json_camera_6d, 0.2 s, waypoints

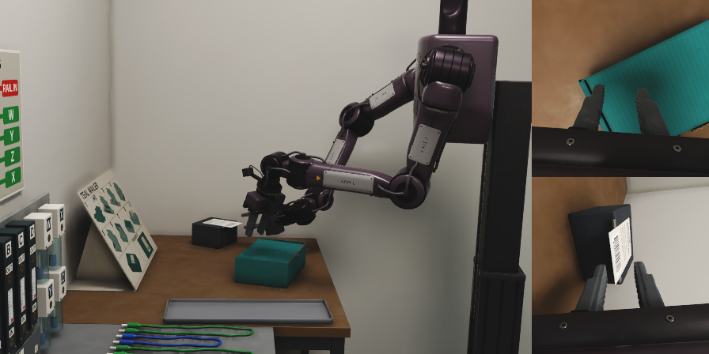R -62 145 2170, -86 16 48, -20 -98 -4, 30. L -30 151 1846, -27 88 39, 72 -8 69, 35. Base. Camera 589, 3 -99 -16
{"right": {"position": [-0.062, 0.145, 2.170], "rotation": [-0.464, 0.130, -0.876, -0.203, -0.978, -0.037], "gripper": 0.030}, "left": {"position": [-0.030, 0.151, 1.846], "rotation": [-0.640, -0.472, 0.606, 0.718, -0.085, 0.691], "gripper": 0.035}, "base": [0.000, 0.000, 0.000]}

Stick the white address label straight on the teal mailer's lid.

{"right": {"position": [-0.061, 0.146, 2.171], "rotation": [-0.467, 0.127, -0.875, -0.206, -0.978, -0.032], "gripper": 0.030}, "left": {"position": [-0.030, 0.152, 1.846], "rotation": [-0.640, -0.472, 0.607, 0.718, -0.085, 0.691], "gripper": 0.035}, "base": [0.000, 0.000, 0.000]}
